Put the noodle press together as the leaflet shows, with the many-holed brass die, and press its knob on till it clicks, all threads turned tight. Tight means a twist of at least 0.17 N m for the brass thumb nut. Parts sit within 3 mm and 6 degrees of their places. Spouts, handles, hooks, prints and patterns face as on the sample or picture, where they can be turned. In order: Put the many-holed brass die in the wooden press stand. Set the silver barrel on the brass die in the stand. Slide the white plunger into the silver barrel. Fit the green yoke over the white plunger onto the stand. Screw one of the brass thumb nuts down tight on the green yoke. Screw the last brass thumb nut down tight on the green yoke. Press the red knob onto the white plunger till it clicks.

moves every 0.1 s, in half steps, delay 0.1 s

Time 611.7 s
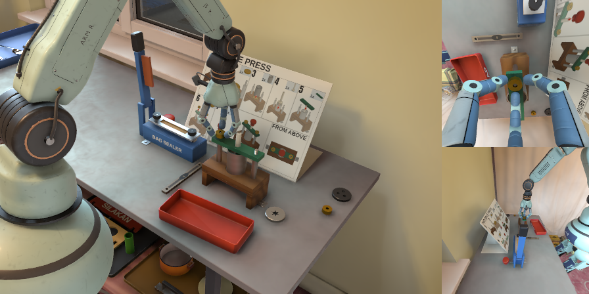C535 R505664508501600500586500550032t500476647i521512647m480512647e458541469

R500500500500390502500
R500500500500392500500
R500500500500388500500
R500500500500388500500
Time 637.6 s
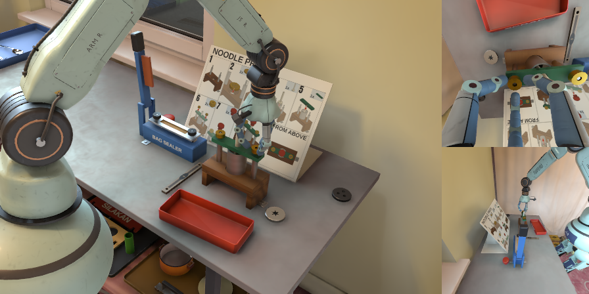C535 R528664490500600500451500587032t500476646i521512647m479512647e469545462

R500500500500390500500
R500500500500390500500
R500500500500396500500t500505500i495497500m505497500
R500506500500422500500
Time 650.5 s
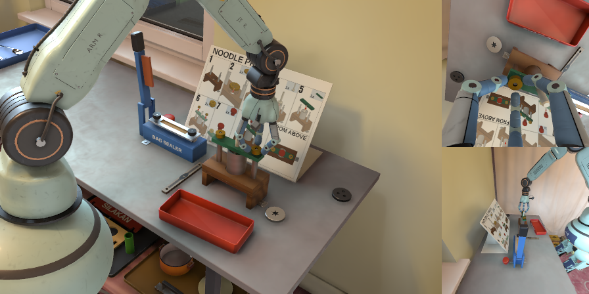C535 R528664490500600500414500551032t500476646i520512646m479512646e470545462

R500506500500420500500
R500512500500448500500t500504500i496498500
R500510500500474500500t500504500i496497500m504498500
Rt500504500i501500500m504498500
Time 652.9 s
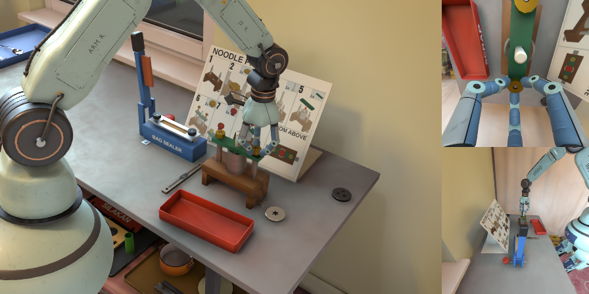C535 R529666490500600500596500529019t500482645i515510646m485507645e471546463

R498498504500606498500
R500498504500604498500t500520489i476483483m527489483
R500500504500604500500
R500500504500604500500
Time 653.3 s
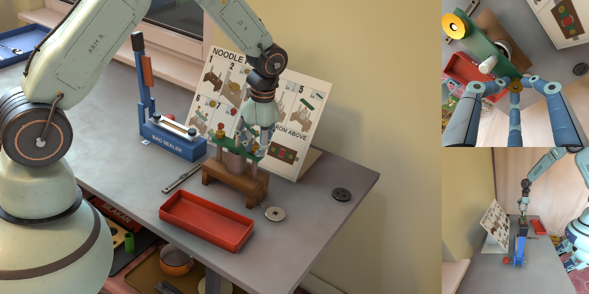C535 R528666490500600500588500452019t500483645i515510646m485508646e471546463

R500498504500606498500
R500498504500604498500
R502498504500604498500
R504498504500606498500i472485482m523485483
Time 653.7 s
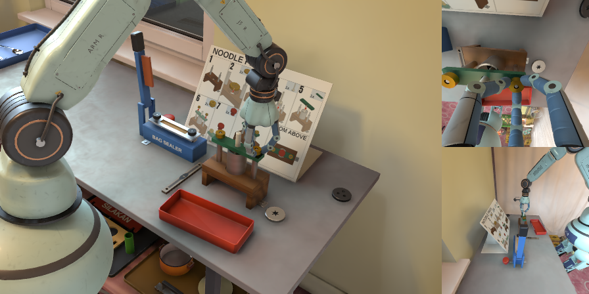C535 R528666490500600499527500404020t500483645i519507646m489512645e470546463

R504498504502598498500i470488482m520483484
R504498502502560500500i469491482m518479484
R502498500500524500500t500518490i468495482m517476484
Ri468497482m516474484
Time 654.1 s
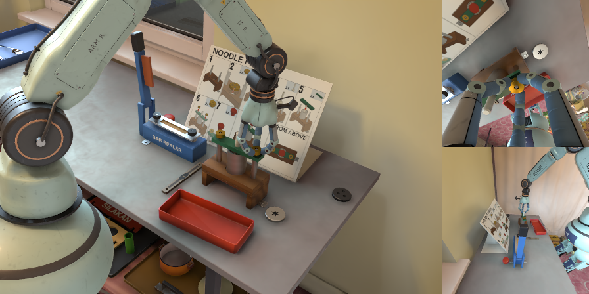C535 R528666490500600500481500402019t500484645i519502645m492516645e470546463

Ri467498483m515473484
Rt500514493i474495487m515480488
Rt500505498i491499497m505493497
Rt500499500i501500500m500501500
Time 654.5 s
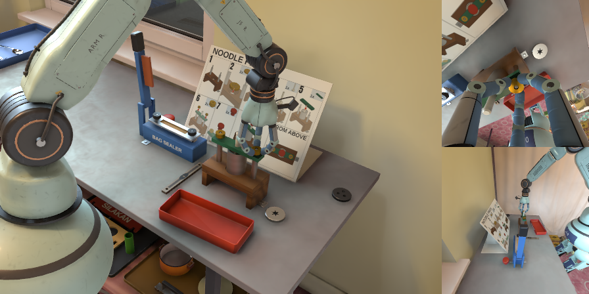C535 R528666490500600500481500402020t500484645i519502646m491516645e470546463

Rt500497500i503501500m498502500
Rt500495500i504502500m496502500
Rt500493500i504507500m491501500
Rt500494501i502508501m489497501
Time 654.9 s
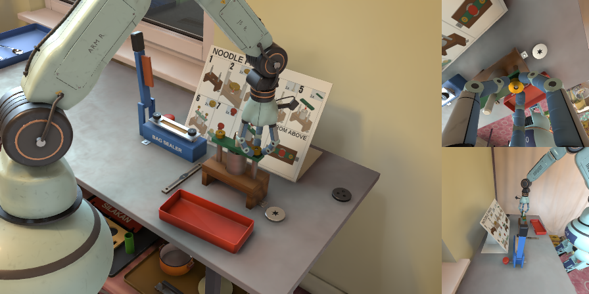C535 R528666490500600500480500402029t500478645i523504646m487518645e470546463

Ri500508501m491496501
hold
hold
R500494500500484500500t500502500i496499499m502497500
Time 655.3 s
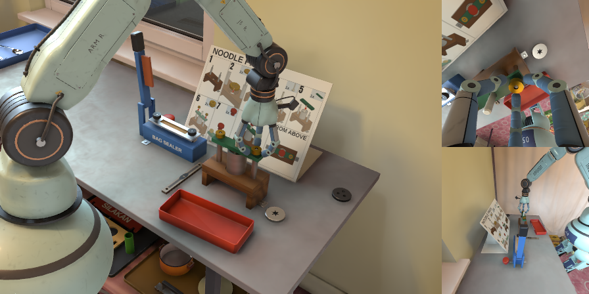C535 R528666490500600500480500402035t500475646i523512647m478514646e470546463

R500488500500464500500t500507498i489495496m509494497
R500490500500438500500t500502499i495498498m503497499
R500496500500418500500t500499501i502501501m499500501
R500500500500408500500i505503502
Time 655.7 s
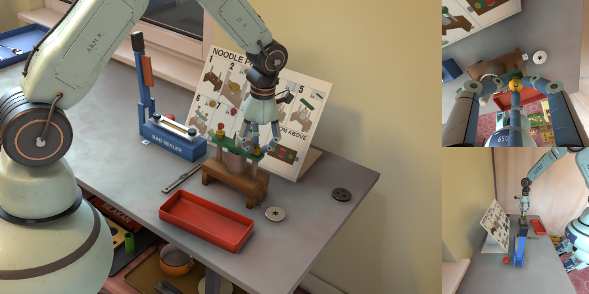C535 R528664490500600500523500403026t500478645i517510645m482510645e469545462

R500502500500412502500t500502501i499500502m501499501
R500506500500430502500t500505500m503498500
R500512500500452500500t500505500i496497500m504498500
R500510500500476500500t500505500i495497499m500501500
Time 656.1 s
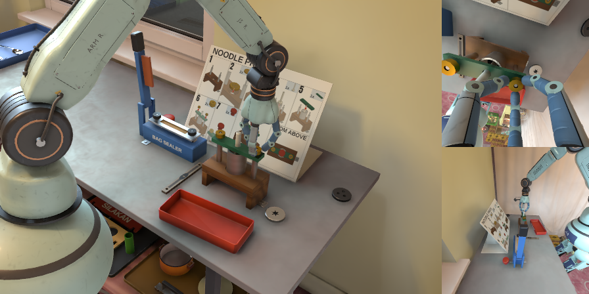C535 R528665490500600500569500428025t500481647i518511647m482510647e470545463

R500504500500492500500t500505500i499499499
Rt500504498i494496497m506497497
R500502500t500511494i484490491m517490491
R500502500500504500500t500519489i475484484m525485485
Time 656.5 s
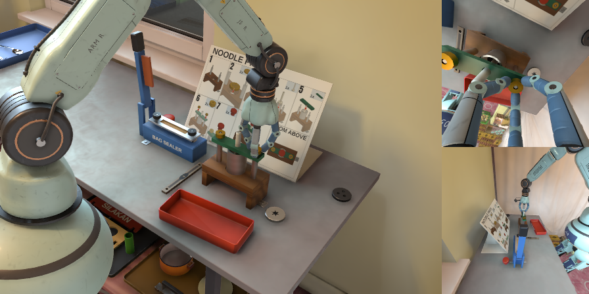C535 R528666490500600500572500431021t500483646i516510646m483510646e470546463

R500500500500518500500t500521488i473483481m527484483
R500500500500536500500m526485483
R500500500500564500500t500518490i476485485m522486486
R500500502500588500500t500515492i479489488m517486490
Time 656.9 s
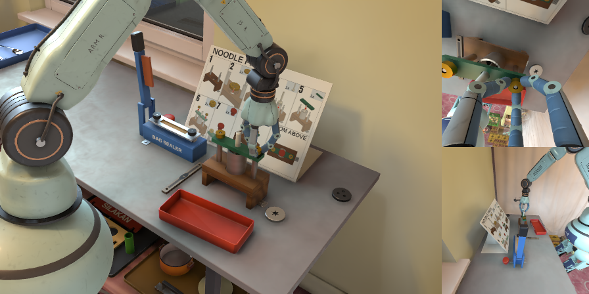C535 R528666490500600500550500414020t500483646i517507646m487512645e470546463

R502500502500600500500t500518490i474490485m517482487
R502500502500602498500t500520489i469491482m517479486
R504500502500604498500t500521488i466492480m517477485
R506500502500598500500i466495481m515477485
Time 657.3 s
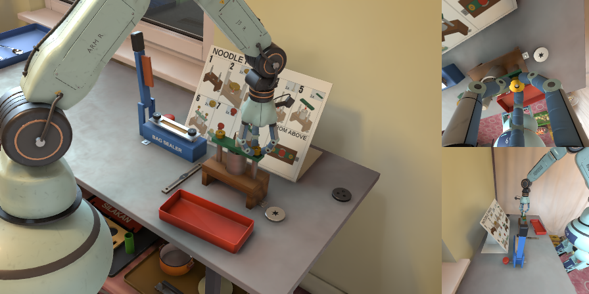C535 R528666490500600500477500403019t500484645i519501645m491515645e470546463

R502500500500560500500i467499482m514473485
R500498500500524500500t501520489i468503484m513470485
Rt501520489i468505484m511467484
Rt501519489i467506484m511466483
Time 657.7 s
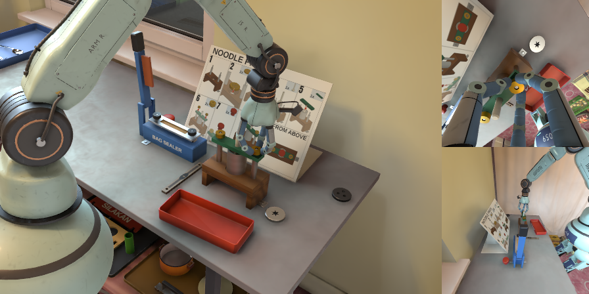C535 R529666491500600500453500412019t500485645i517498644m492517644e471546463

Rt501515492i474503488m510473487
Rt500505498i492499497m505492497
Rt500499500i501500500m499501500
Rt500497500i502502500m497501500
Rt500495500i503504500m494502500
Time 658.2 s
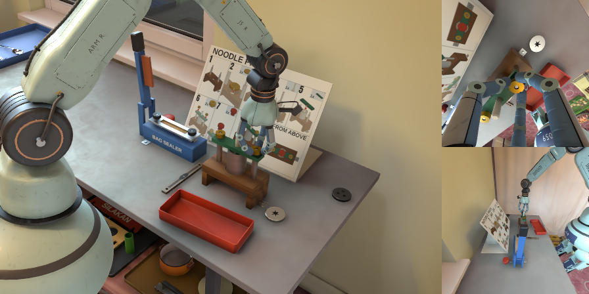C535 R528666491500600500452500412023t500482646i520497645m492519644e471546463

Rt500492500i506508500m490501501
Rt500493501i504514502m488496502
Rt500496501i502511502m491495502
Ri499507501m495495501
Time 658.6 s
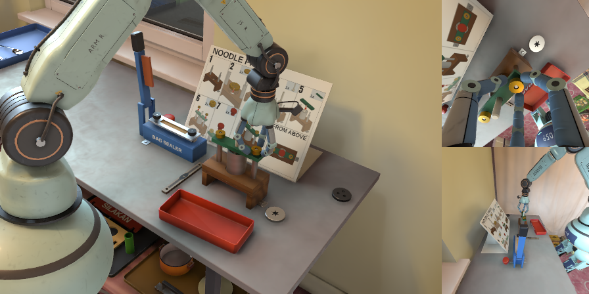C535 R528666490500600500452500412035t500474646i524510646m480516646e470546463

Ri499503500m498498500
Rm499499500
Rm499499500
hold
R500498500
R500486500
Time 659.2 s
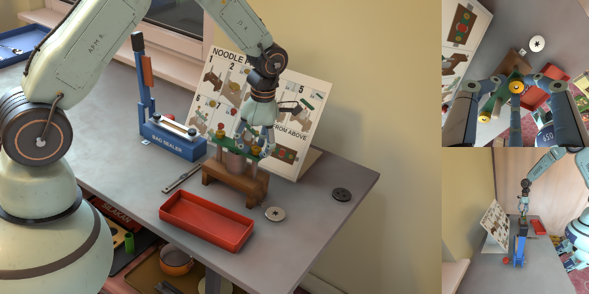C535 R528666490500600500452500412036t500474647i523513646m478513646e470546463

R500470500500498500500
R498448502500492500500
R491434509498486500500t500493500i505504500m494503500
R474440530498476502500t500490500i508505500m491505500
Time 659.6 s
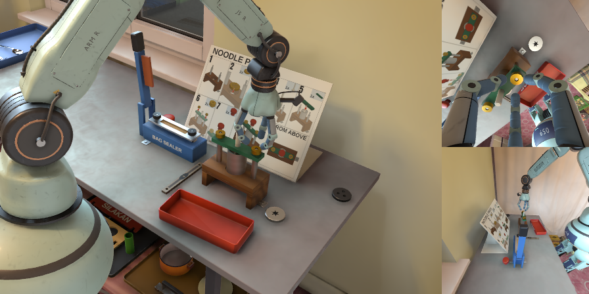C535 R528655491500600500457500410038t500473647i523513646m477513646e466541461

R455456553498466504500
R443480574498462504500
R439496584500458504500
R442506586500454504500
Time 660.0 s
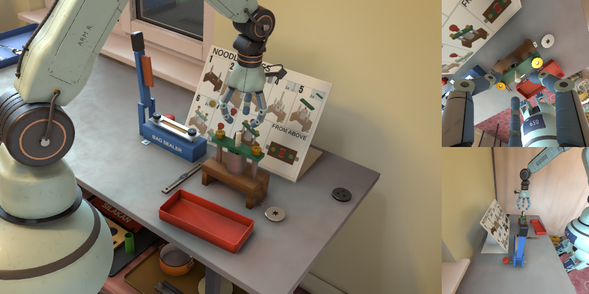C535 R516650506498600499484498401055t500465647i530518646m469518646e459539465

R442512586500452504500
R442516588500450506500
R444518588500450506500
R444520590502448506500
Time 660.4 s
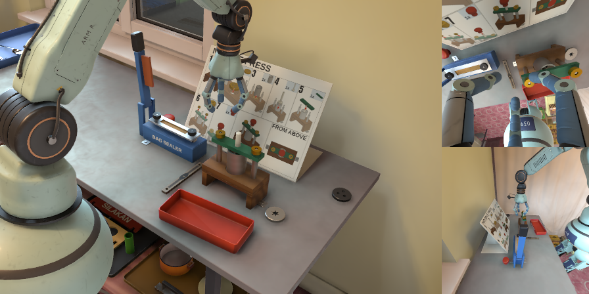C535 R503653525496600497522498402055t500464647i531518646m469518646e457543474

R444520590503446508500
R444522588503446508500
R444524588502446506500
R444526588504446506500
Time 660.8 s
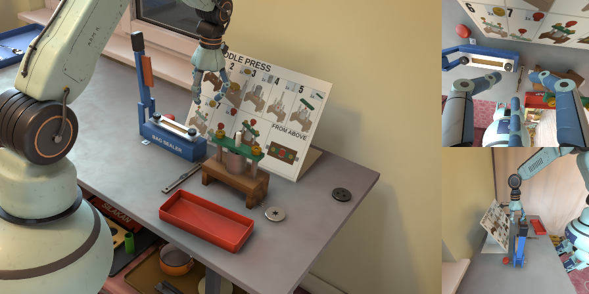C535 R491658545493600495560500420055t500464647i531518646m469518646e455551486

R446526586505446508500
R445530584505448508500
R444534586505450508500
R441540584504452506500
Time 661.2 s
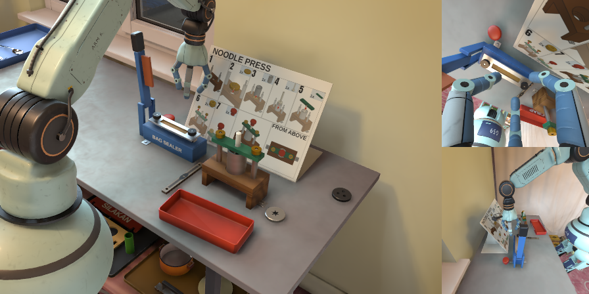C535 R478664563489599494586506450055t500464647i531518646m469518646e452562498

R445546576504454506500
R446560566505456508500
R451572553507460508500
R466582532506464506500
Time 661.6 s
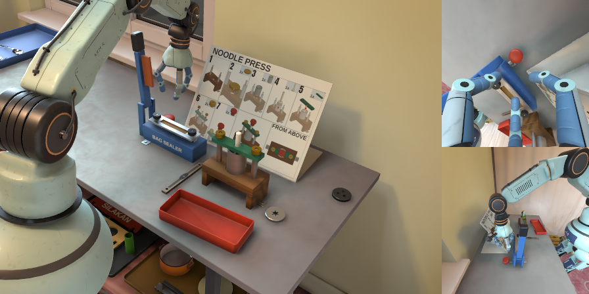C535 R466677578487599492598512482055t500464647i531518646m469518646e449578509

R481584515504470504500
R492566505502482502500
R498542500502492502500
R500518500
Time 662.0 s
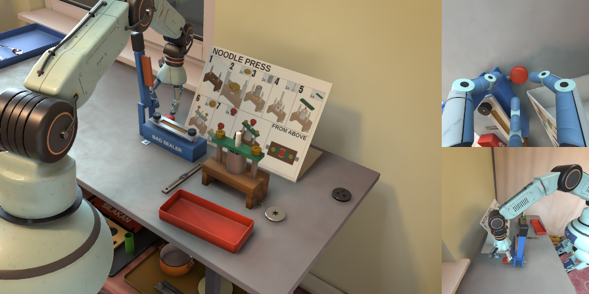C535 R464691580486599492599514497055t500464647i531518646m469518646e449588513

hold
hold
hold
R502516500
R502534498t500505500i496498500m504498500
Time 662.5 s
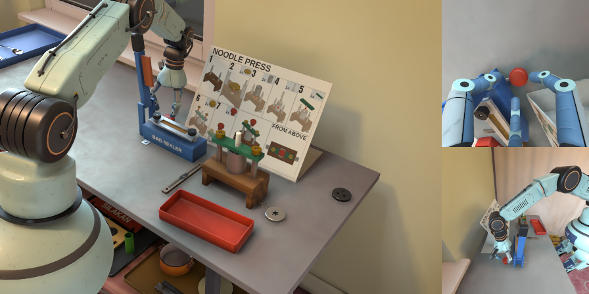C535 R464692580486599492599514497055t500464647i531518646m469518646e449589514

R500542498
R500538500t500505500
R500522500t500505500i496498500m504498500
Rt500505500m504498500
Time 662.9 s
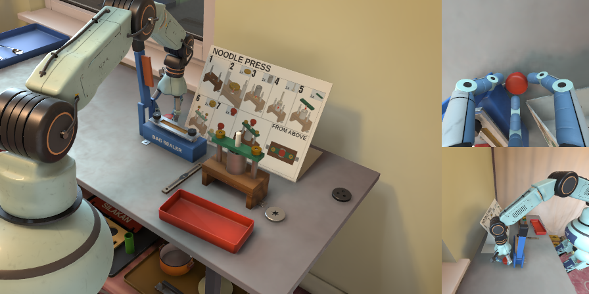C535 R464700580486599492599514497046t500470647i527516646m473516646e449594515

R500500500t500505500i497498500
Rt500505500i497498500m504498500
Rt500502500i496498500m504498500
Ri499499500m501499500
R500498500t500511495i487492494m513492494
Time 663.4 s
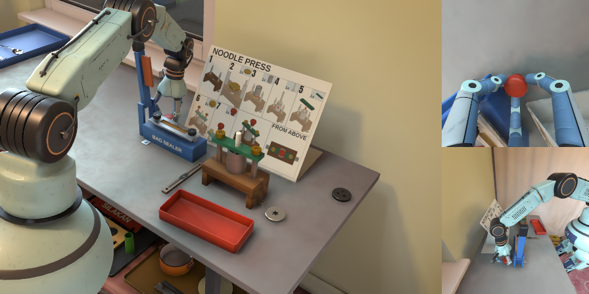C535 R464700580486599492599514497038t500474647i524514647m476514647e449594515

R500488500t500522490i475485486m525485486
R502474502t500528485i467481478m532481478
R508452505i468482479
R514434507t500526486i469482480
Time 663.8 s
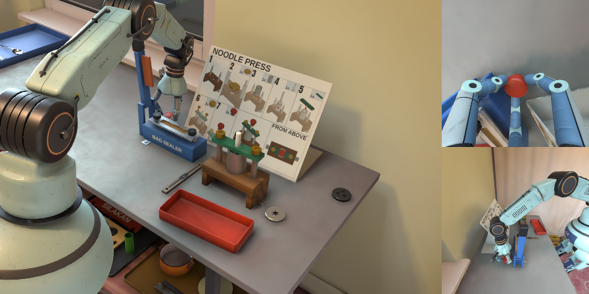C535 R464696580486599492599514497034t500477646i522513646m478513646e449590514

R524416496
R531404482t500525487
R536408462
R540414445
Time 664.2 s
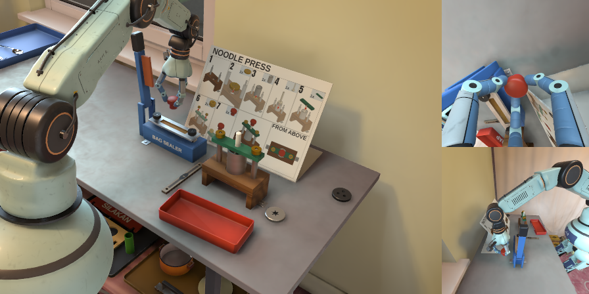C535 R470678578486599493599514497034t500477646i522513646m478513646e451577508

R544426433
R545434425
R545444417
R544450413
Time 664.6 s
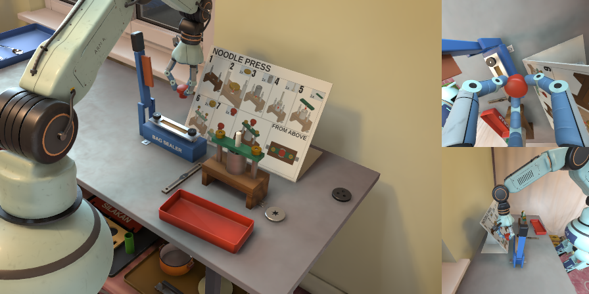C535 R479662563486599493599514497034t500477646i522513646m478513646e454560496

R546458411
R548462409
R548466409
R548470407
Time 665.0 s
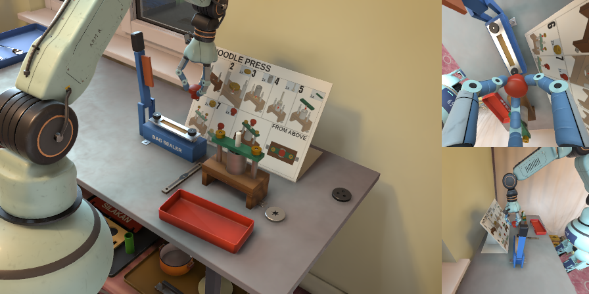C535 R489653543486599493599514497034t500477646i522513646m478513646e456549483

R550474404
R550478406
R554480406
R556482406
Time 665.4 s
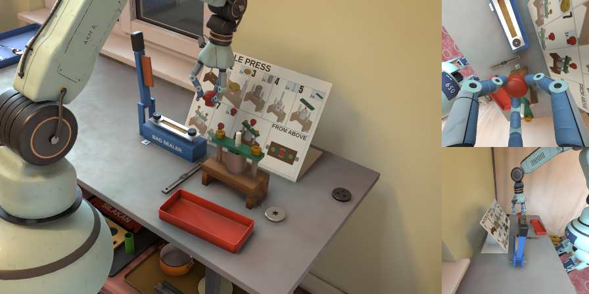C535 R500647522486599493599514497034t500477646i522513646m478513646e457542472

R560486410
R559490418
R552496434
R537504457
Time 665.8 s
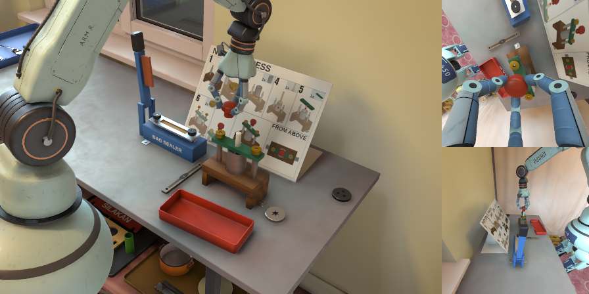C535 R513645503486599493599514497034t500477646i522513646m478513646e461540464

R521516479
R508524495
R500516500
hold
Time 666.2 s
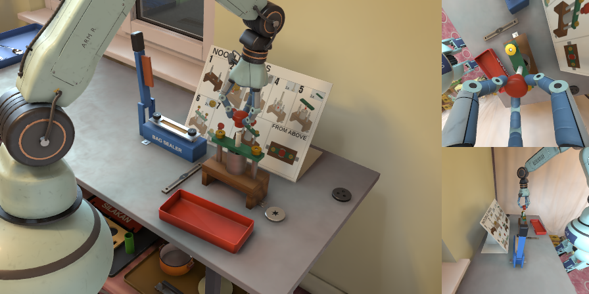C535 R517648499486599492599514497034t500477646i522513646m478513646e463542465

R500500500
hold
hold
hold
R498510500502500502500
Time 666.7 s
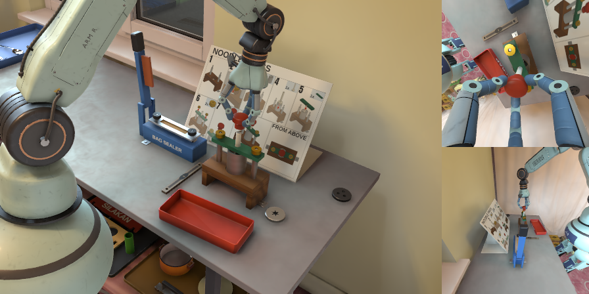C535 R517648499486599492599514497034t500477646i522513646m478513646e463542465

R498518498
R500520498
R500518500
R500518500
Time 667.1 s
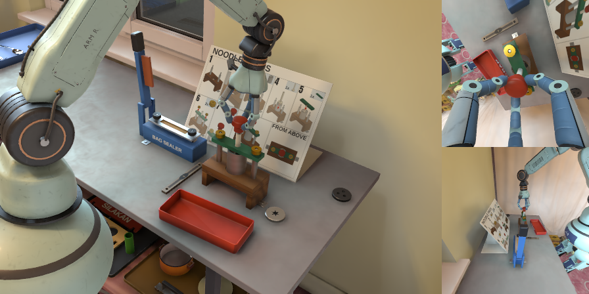C535 R517652499485599493599515497034t500477646i522513646m478513646e465543465

R500514500
hold
R500502500
hold
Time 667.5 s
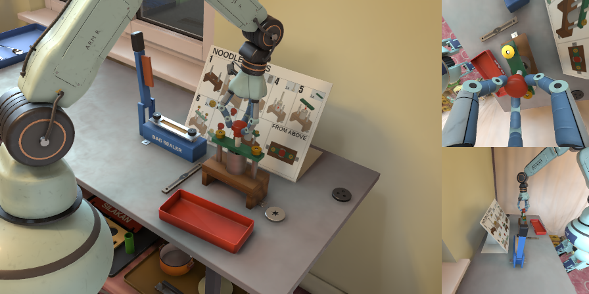C535 R517654499485599493599515497034t500477646i522513646m478513646e466544466

hold
R500506500
R500512500
R500516500
R498518500
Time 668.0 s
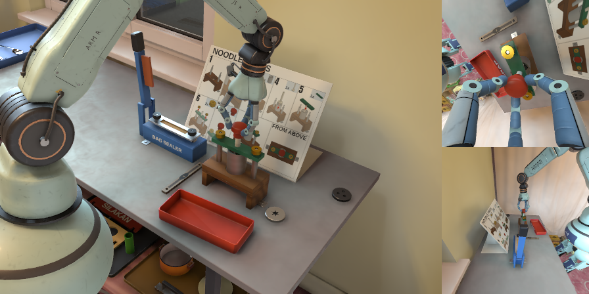C535 R517656499485599493599514497034t500477646i522513645m478513645e466544466

R498522500
R498526500
R500526500
R498526500500500502500
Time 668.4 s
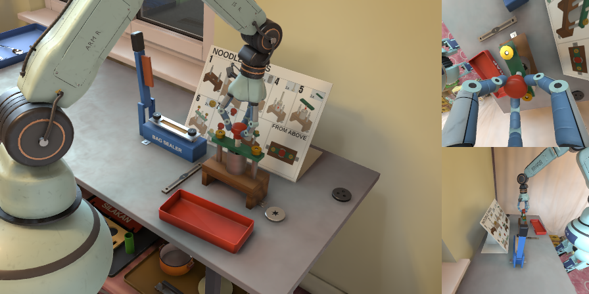C535 R517656499486599494599514498034t500476646i522512645m477512644e467545466

Rt500526486m531483481
hold
R500524500
R498510500
R498494500
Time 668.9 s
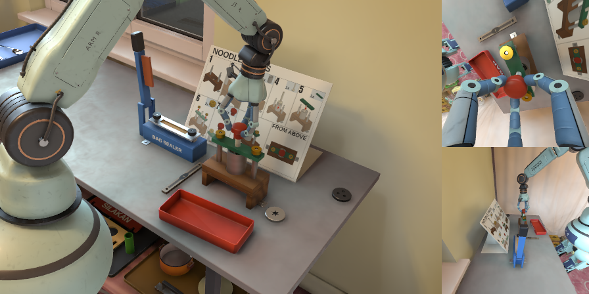C535 R517656499486599494599514498034t500476645i522512645m477512644e466544466

R498480500
R500466500
R500458500
R500460500
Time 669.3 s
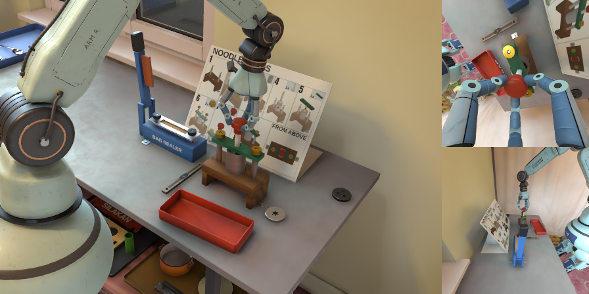C535 R517650499485599494599514498034t500476645i522513645m478513645e464542465

R500478500
R500492500
hold
hold
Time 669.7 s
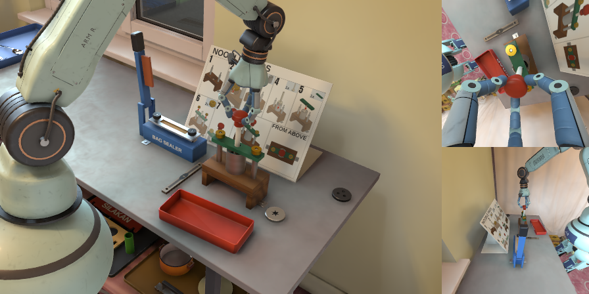C535 R517647499485599494599515498034t500476645i522513645m478513645e463541464

R500516498
R500530498
R500534498
R500532500
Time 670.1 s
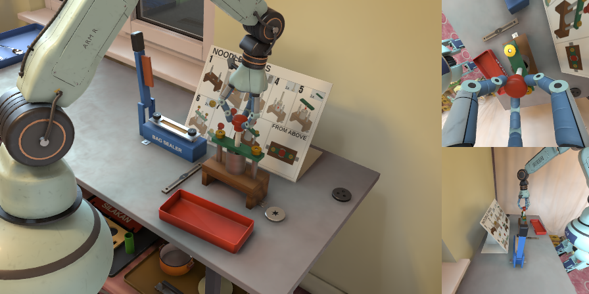C535 R517652499485599494599515497034t500476645i522513645m478513645e465543465

R500528500
R500520500
R500512498
hold
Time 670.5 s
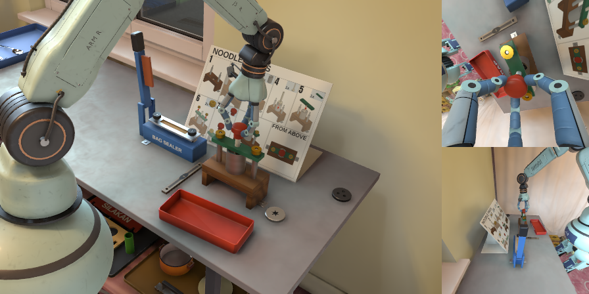C535 R517656499485599494599515498034t500476645i522513645m478513645e466544466

hold
R500504500
Rt500520491i476486487m524486487
Rt500507498i491495497m509495497
Rt500499500i501500500m499500500
R500502500t500497500i502502500m498502500
Rt500496499i504503500m496503500
